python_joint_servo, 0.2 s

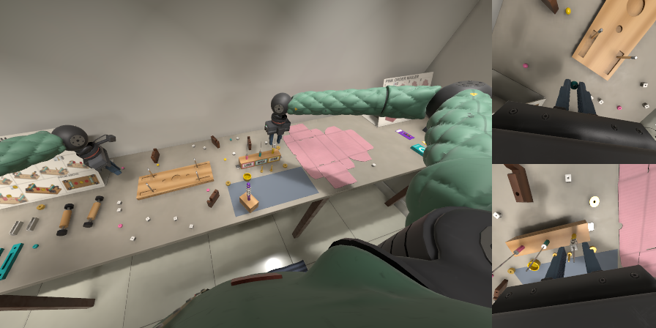R joints 86 62 -102 111 -98 76 -129, 701 -356 132, 0 0 -100, -1 -100 0, 31. L joints 87 64 -104 105 88 -66 -29, 743 388 122, 6 -15 -99, -94 -35 -1, 14. Torso joints 721. Base. Head -17 49. Camera 137 -23 697, 62 -20 -76, -30 -95 0
right.servo_j([1.509, 1.089, -1.777, 1.946, -1.704, 1.333, -2.253])
right.gripper.move(0.031)
left.servo_j([1.522, 1.117, -1.809, 1.836, 1.541, -1.153, -0.508])
left.gripper.move(0.014)
torso.move(0.721)
base.move(0.000, 0.000, 0.000)
head.move(-0.304, 0.852)

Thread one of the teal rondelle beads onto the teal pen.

right.servo_j([1.555, 1.103, -1.754, 1.965, -1.661, 1.385, -2.257])
left.servo_j([1.577, 1.096, -1.804, 1.889, 1.542, -1.193, -0.335])
left.gripper.move(0.009)
torso.move(0.719)
head.move(-0.303, 0.852)
